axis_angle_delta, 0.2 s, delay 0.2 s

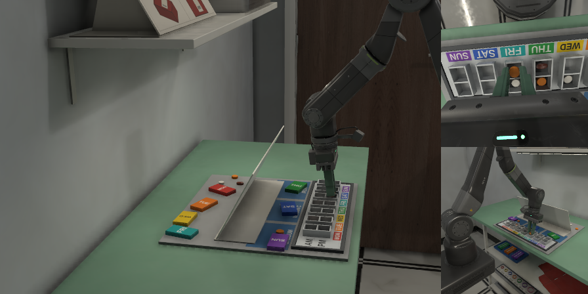R 455 -110 49, -14 0 -99, 1 100 0, 17. Base. Camera 350 1448 645, 24 -93 -29, -97 -24 -3

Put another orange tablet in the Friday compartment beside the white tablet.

position: 0.0 0.0 -0.3; gripper: 3.3
base: 0.0 0.0 0.0
